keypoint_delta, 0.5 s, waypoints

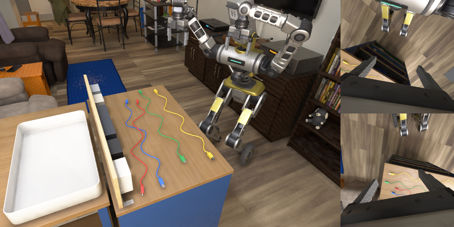R 47 423 1297, 0 100 0, 76 0 -65, 110. L 366 435 1184, 0 100 0, 76 0 -65, 110. Base. Camera 1543, 1 59 81, 100 -1 0

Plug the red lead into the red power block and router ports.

R501500498 L501500499 B500500626
